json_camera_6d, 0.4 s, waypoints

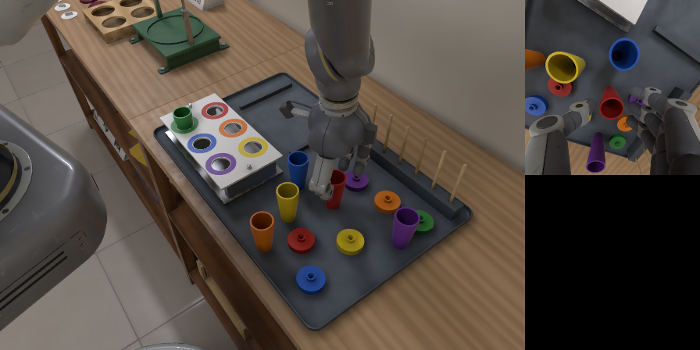R 136 2 816, 10 63 77, 50 -70 51, 54, tips 0 -40 176, 30 38 178, 0 38 178, -30 37 178. Camera 690, -6 -68 -73
{"arm": {"position": [0.136, 0.002, 0.816], "rotation": [-0.859, -0.332, 0.389, 0.501, -0.700, 0.509], "gripper": 0.054, "thumb": [0.000, -0.040, 0.176], "index": [0.030, 0.038, 0.178], "middle": [0.000, 0.038, 0.178], "ring": [-0.030, 0.037, 0.178]}}

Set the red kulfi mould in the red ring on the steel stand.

{"arm": {"position": [0.137, 0.003, 0.816], "rotation": [-0.859, -0.332, 0.389, 0.501, -0.700, 0.509], "gripper": 0.038, "thumb": [0.000, -0.029, 0.176], "index": [0.030, 0.027, 0.178], "middle": [0.000, 0.027, 0.178], "ring": [-0.030, 0.026, 0.178]}}
